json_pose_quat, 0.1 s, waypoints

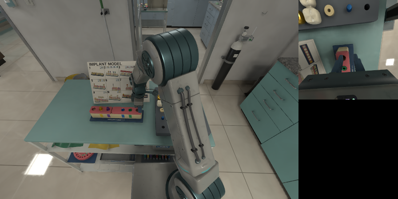R 472 196 125, -1 0 -100, -100 4 1, 30. Base. Camera 2 149 736, 66 -1 -75, -2 -100 0
{"arm": {"position": [0.472, 0.196, 0.125], "rotation": [0.004, 0.692, -0.722, -0.007], "gripper": 0.030}, "base": [0.000, 0.000, 0.000]}

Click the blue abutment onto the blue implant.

{"arm": {"position": [0.454, 0.079, 0.115], "rotation": [0.000, 0.692, -0.722, -0.002]}}
